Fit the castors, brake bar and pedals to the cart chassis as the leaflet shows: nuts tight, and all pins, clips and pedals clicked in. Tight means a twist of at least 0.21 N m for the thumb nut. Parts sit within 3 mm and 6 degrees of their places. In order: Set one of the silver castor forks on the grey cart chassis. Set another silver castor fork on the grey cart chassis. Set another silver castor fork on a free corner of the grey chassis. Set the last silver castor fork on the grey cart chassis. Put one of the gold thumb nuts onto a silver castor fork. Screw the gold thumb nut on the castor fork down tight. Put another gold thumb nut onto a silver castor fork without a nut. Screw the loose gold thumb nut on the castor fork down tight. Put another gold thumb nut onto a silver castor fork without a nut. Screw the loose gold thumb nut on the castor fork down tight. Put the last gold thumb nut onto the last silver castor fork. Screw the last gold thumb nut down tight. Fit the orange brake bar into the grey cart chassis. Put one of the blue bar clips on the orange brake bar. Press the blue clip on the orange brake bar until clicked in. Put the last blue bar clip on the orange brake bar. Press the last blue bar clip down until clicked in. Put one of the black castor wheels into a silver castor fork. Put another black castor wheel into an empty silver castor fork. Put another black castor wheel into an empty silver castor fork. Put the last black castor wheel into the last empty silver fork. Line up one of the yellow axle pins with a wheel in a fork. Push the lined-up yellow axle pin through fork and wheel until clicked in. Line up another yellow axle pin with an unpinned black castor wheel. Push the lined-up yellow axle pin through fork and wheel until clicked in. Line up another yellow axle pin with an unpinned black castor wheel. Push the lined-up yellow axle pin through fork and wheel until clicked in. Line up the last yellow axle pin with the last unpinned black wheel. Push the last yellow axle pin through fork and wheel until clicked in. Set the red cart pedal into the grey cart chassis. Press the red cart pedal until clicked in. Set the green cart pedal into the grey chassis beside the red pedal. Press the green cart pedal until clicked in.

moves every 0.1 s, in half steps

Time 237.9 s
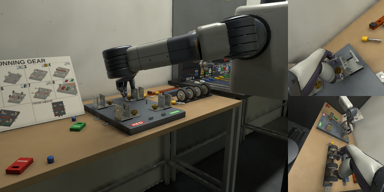C515 R594543550500600500405500468036t515521624i524573625m506572625r490540566l478539560e696501548 L482572527500600500562500421044t520486625i523428625m506428625r490460566l478461560e485518425

L468500508t490495499
L479500518t494492499
L489498526t498491500
L501498528t502491500
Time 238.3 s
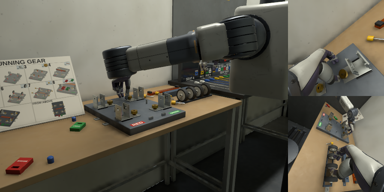C515 R594543550500600500405500468036t515521624i524573625m506572625r490540566l478539560e696501548 L477572529500600500562500421041t507484624i523428625m506428625r490460566l478461560e486518427

L511498526t505492500
L521500520t508493500
L528500515t511496500
L534502504t512501501
